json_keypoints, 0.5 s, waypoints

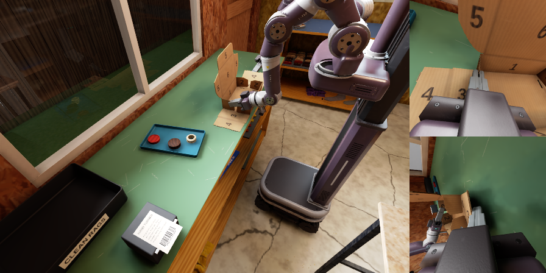R 471 -162 49, 30 73 -62, 6 -66 -75, 0. L 442 204 54, 88 -6 -47, -2 -100 8, 2. Base. Camera 87 1014 648, 40 -61 -68, -86 -52 -4
{"right": {"points": [434.8, -248.8, 123.4, 470.0, -155.0, 56.6, 471.2, -168.2, 41.7]}, "left": {"points": [336.5, 210.7, 111.3, 441.7, 192.9, 55.2, 442.2, 214.5, 53.5]}, "base": [0.0, 0.0, 0.000]}

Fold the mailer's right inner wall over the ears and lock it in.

{"right": {"points": [415.3, -166.8, 169.3, 477.2, -93.7, 96.4, 478.6, -109.6, 84.4]}, "left": {"points": [336.9, 201.6, 109.5, 441.9, 188.2, 52.1, 442.4, 208.2, 51.9]}, "base": [0.0, -0.1, 0.000]}
